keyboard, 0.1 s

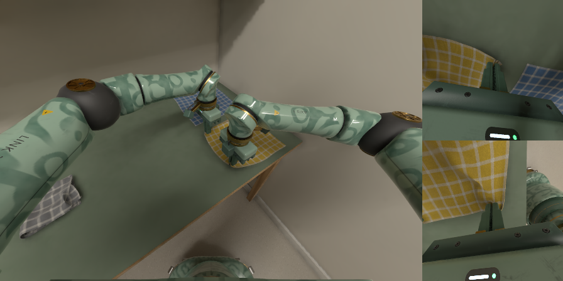R 75 420 259, -1 100 0, 56 1 -83, 2. L -14 423 410, 1 100 -1, -56 2 83, 3. Base. Head 0 50. Camera 1253, 0 77 64, 100 0 0

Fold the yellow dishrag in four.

R> a3 r7 s2 z3 L> a4 r7 s3 x3
